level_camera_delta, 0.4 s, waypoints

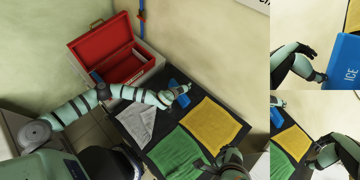R 247 529 0, 0 100 0, 75 0 66, 38, tips 13 14 104, 18 65 105, 4 65 105. L 217 709 351, 21 77 60, -90 39 -19, 54, tips 13 -6 105, 18 -73 105, 3 -73 105. Base. Camera 1693, -6 90 43, 100 7 0

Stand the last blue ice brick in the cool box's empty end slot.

R500500500500500500501t500500500i500500500m500500500 L500516499497500499490t500496500i499506500m500505500
